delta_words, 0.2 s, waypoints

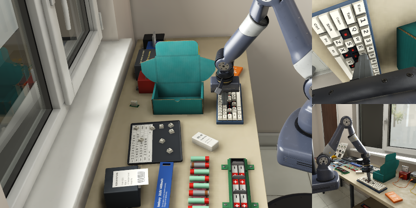R 195 1016 1547, 2 98 22, -99 0 11, 0. Base. Camera 1057, -5 54 84, 100 9 0

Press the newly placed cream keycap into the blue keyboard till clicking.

R left 15 up 21 near 11 tipnear 1 cw 1 B500500500
